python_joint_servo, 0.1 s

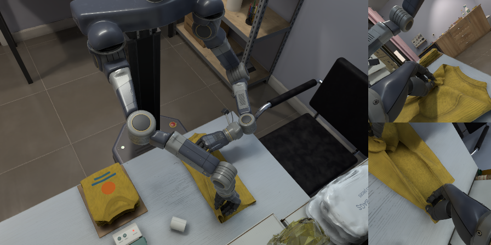R joints 1 78 -87 28 87 -68 -66, 652 -72 27, 15 -45 -88, 5 89 -45, 0, tips 16 46 121, 21 57 126, 3 54 125, -12 49 122, -28 51 110. L joints 42 38 -75 79 103 -70 -81, 421 -12 36, -6 -52 -85, 10 84 -53, 0, tips 20 -49 121, 26 -59 127, 4 -50 123, -13 -49 122, -27 -51 109. Torso joints 505. Base. Camera 875 -441 1070, -48 36 -80, 52 85 7
right.servo_j([0.015, 1.358, -1.518, 0.486, 1.520, -1.189, -1.154])
right.gripper.move(0.000)
right.move_thumb(0.016, 0.046, 0.121)
right.move_index(0.021, 0.057, 0.126)
right.move_middle(0.003, 0.054, 0.125)
right.move_ring(-0.012, 0.049, 0.122)
right.move_little(-0.028, 0.051, 0.110)
left.servo_j([0.734, 0.661, -1.301, 1.375, 1.803, -1.214, -1.420])
left.gripper.move(0.000)
left.move_thumb(0.020, -0.049, 0.121)
left.move_index(0.026, -0.059, 0.127)
left.move_middle(0.004, -0.050, 0.123)
left.move_ring(-0.013, -0.049, 0.122)
left.move_little(-0.027, -0.051, 0.109)
torso.move(0.505)
base.move(0.000, 0.000, 0.000)

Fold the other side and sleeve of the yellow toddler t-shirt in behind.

right.servo_j([0.015, 1.358, -1.518, 0.485, 1.520, -1.189, -1.155])
right.move_thumb(0.020, 0.070, 0.108)
right.move_index(0.020, 0.038, 0.118)
right.move_middle(0.004, 0.046, 0.121)
left.servo_j([0.718, 0.659, -1.297, 1.369, 1.800, -1.204, -1.419])
left.move_thumb(0.019, -0.071, 0.109)
left.move_index(0.019, -0.036, 0.117)
left.move_middle(0.005, -0.047, 0.121)
